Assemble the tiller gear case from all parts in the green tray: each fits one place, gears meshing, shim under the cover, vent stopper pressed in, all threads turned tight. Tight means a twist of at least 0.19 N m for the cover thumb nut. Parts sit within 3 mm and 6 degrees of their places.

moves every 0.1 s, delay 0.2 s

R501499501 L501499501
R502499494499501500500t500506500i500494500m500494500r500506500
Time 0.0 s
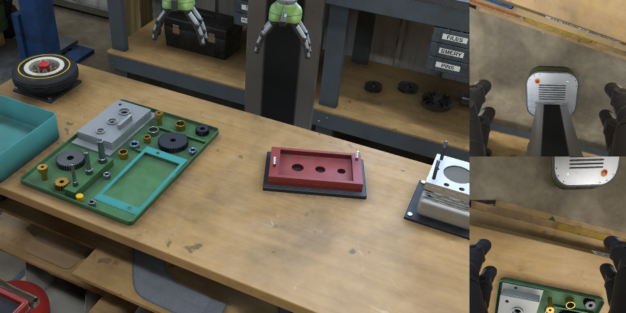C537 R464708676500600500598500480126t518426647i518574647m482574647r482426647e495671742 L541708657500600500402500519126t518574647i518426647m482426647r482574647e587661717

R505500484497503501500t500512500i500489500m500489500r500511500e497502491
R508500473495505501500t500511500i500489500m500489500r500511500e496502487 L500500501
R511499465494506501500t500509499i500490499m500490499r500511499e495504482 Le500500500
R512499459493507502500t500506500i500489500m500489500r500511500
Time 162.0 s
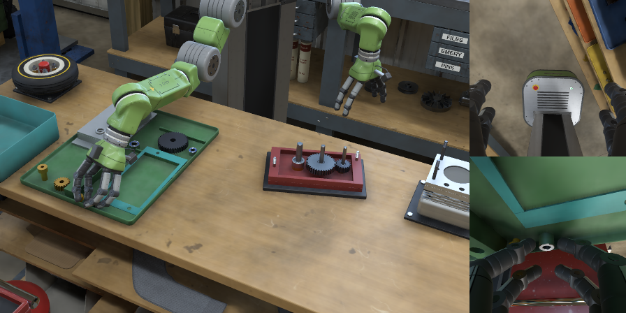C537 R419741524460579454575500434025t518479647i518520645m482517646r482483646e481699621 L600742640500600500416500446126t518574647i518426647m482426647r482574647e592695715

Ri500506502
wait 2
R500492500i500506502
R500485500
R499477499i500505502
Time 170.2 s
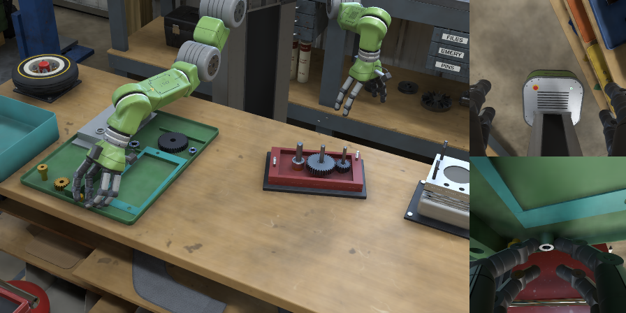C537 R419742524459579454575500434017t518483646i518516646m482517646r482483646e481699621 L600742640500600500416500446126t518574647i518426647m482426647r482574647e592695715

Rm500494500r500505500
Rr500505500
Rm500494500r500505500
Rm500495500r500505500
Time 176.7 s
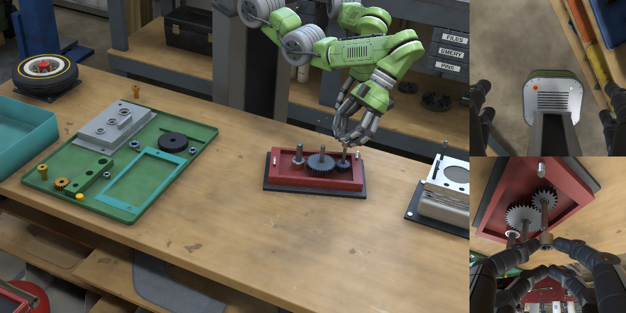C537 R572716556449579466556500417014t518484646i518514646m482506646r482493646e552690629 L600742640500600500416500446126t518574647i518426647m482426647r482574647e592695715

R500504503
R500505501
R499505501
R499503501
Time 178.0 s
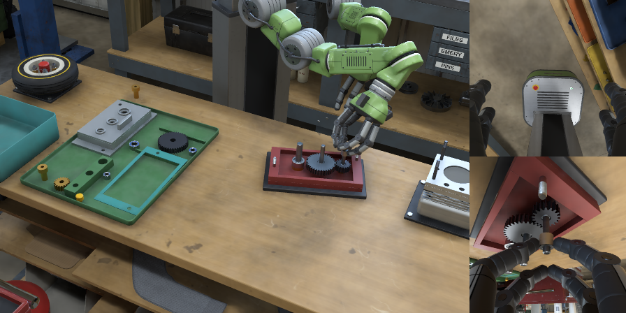C537 R573724557448578465555499417014t518484646i518514646m482506646r482493646e551694631 L600742640500600500416500446126t518574647i518426647m482426647r482574647e592695715

R499508501
R499505501t500502499m500497499r500503499
R500502501t500501500i500499500m500499500r500501500
Rt500499500i500501500m500501500r500499500
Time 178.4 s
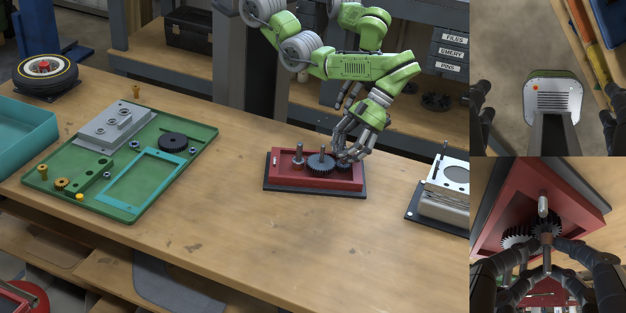C537 R573729557448578465555499416014t518484646i518514646m482506646r482493646e550696631 L600742640500600500416500446126t518574647i518426647m482426647r482574647e592695715

Rt500499500i500502500m500501500r500499500
Rt500498500i500502500m500502500r500498500
Rt500497500i500503500m500503500r500497500
Rt500496500i500504500m500507500r500493500
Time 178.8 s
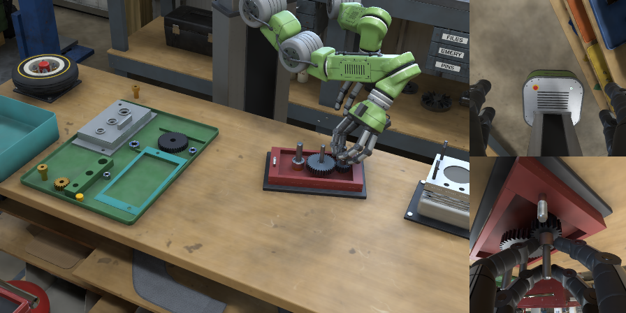C537 R573730557448578465555499417017t518483647i518515647m482507646r482492646e550696631 L600742640500600500416500446126t518574647i518426647m482426647r482574647e592695715

Rt500499500i500502500m500510500r500491500
Rt500501500i500501500r500492500
hold
hold
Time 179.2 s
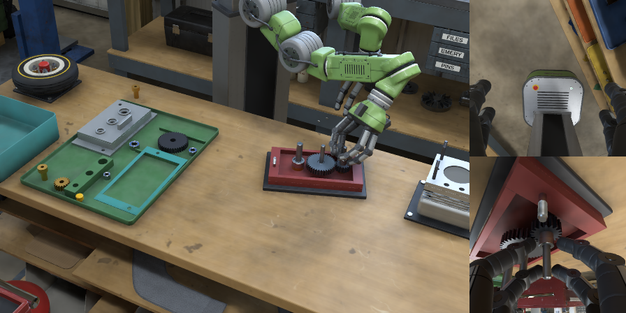C537 R573730557448578465555499417023t518479647i518519647m482513646r482487646e550696631 L600742640500600500416500446126t518574647i518426647m482426647r482574647e592695715

hold
R499491501
R499481501
R500473501
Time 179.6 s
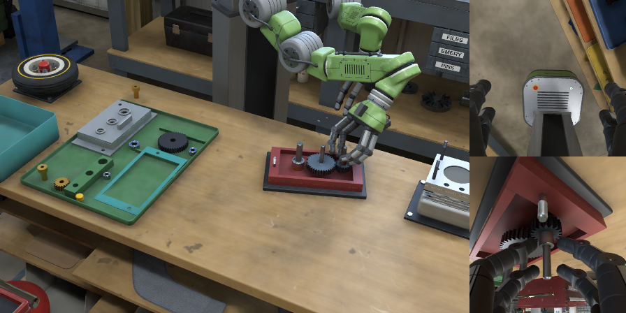C537 R573730557448578465555499417022t518481647i518519647m482518646r482482646e550696631 L600742640500600500416500446126t518574647i518426647m482426647r482574647e592695715

R497470500
R482474498500502500500
R464483497500504500500t500497500i500503500m500503500r500497500
R450492495500505500500t500492500i500508500m500509500r500491500
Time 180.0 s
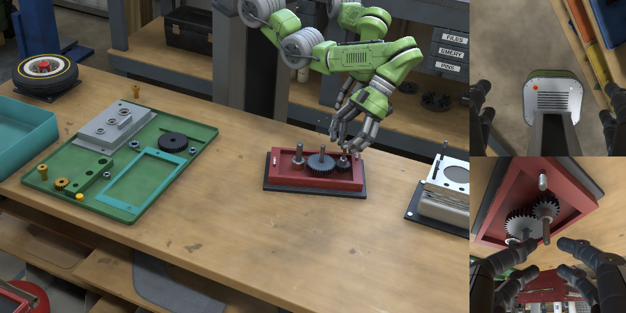C537 R572719557448578465555499417022t518481647i518519647m482518646r482482646e551693630 L600742640500600500416500446126t518574647i518426647m482426647r482574647e592695715

R444496494500506501500i500508500m500508500
R442499494500506501500
R443500495500506501500
R443500495500506501500
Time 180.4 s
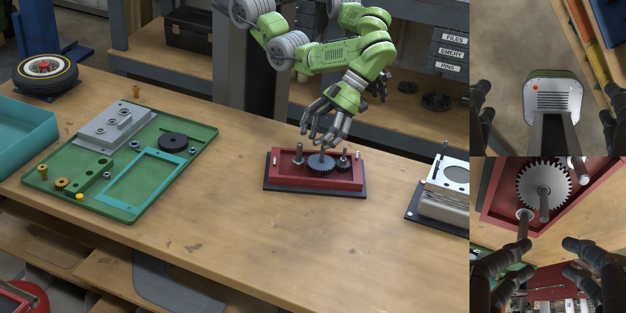C537 R551716555446578468549499413036t518474647i518525647m482526646r482474646e542695631 L600742640500600500416500446126t518574647i518426647m482426647r482574647e592695715

R444499495501507501500
R444499495500507500500
R443499495500506500500
R443499495500506500500
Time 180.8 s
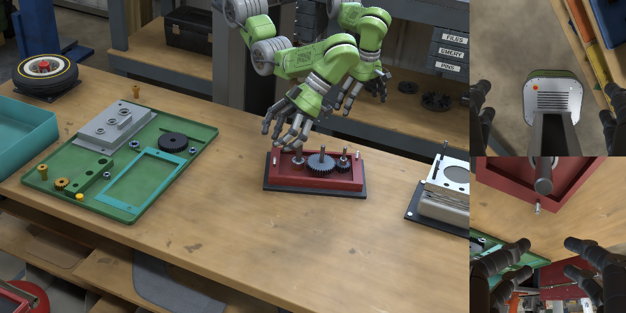C537 R528716554443578474541499409038t518473647i518527647m482527646r482473646e531700631 L600742640500600500416500446126t518574647i518426647m482426647r482574647e592695715

R444499495500506501500
R444499495500506501500
R444499495500506501500
R444498495500506500500
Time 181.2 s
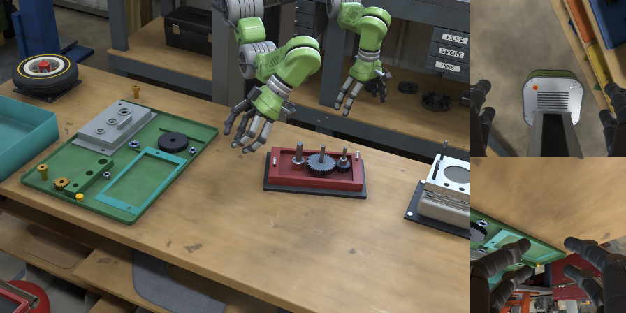C537 R504716552441578479534499406038t518473647i518527647m482527646r482473646e521703631 L600742640500600500416500446126t518574647i518426647m482426647r482574647e592695715

R444499495500506500500
R444499496500506500500
R443499496500506501500
R444498496499506501500
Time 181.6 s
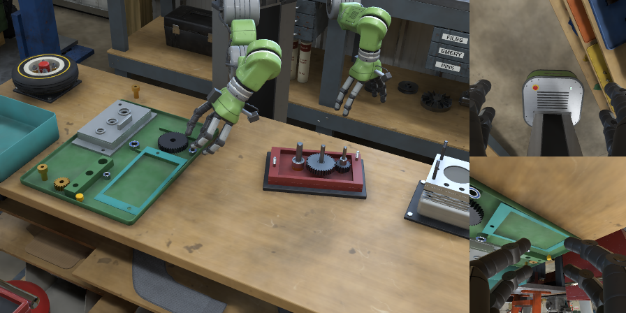C537 R480716551440579485525500403038t518473647i518527647m482527646r482473646e513704628 L600742640500600500416500446126t518574647i518426647m482426647r482574647e592695715

R445498495499506500500
R444498495499506500500
R444498496500506500500
R444498496500506500500
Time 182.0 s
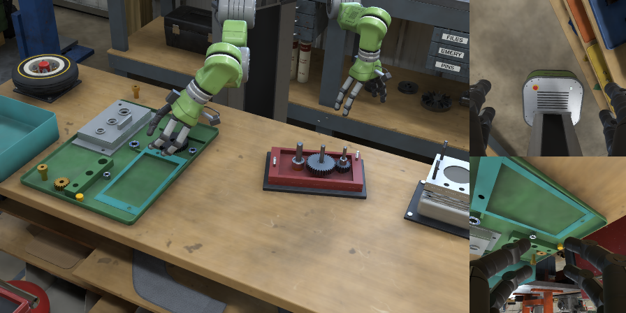C537 R456716549439579490516500401038t518473647i518527647m482527646r482473646e503702624 L600742640500600500416500446126t518574647i518426647m482426647r482574647e592695715

R444498495499506501500
R445499495499506501500
R445499495499506500500
R445499496499506500500
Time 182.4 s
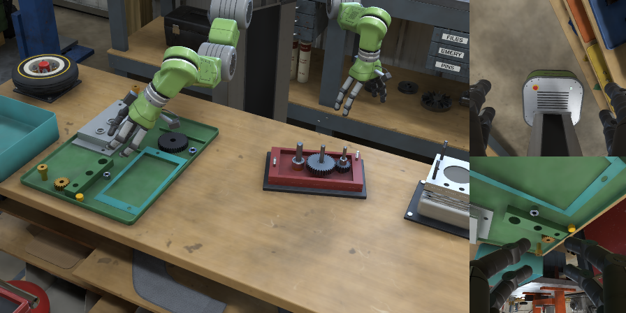C537 R432716548438579496507500400038t518473647i518527647m482527646r482473646e493698619 L600742640500600500416500446126t518574647i518426647m482426647r482574647e592695715

R445501496499505500500
R448510495500505500500e473475488
R452519496500505500500e476476489
R466526497499503501500e483484492
